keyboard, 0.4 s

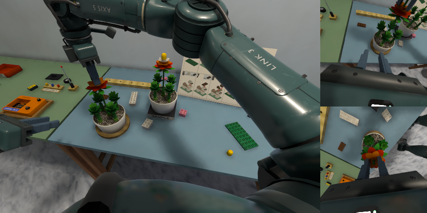R -215 251 379, 0 100 0, 59 0 -81, 23. L -330 316 249, 28 61 74, 94 -1 -35, 30. Base. Head -19 45. Camera 497, 0 71 71, 100 0 0

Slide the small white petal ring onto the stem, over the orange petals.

R> d26 r13 w2 q1
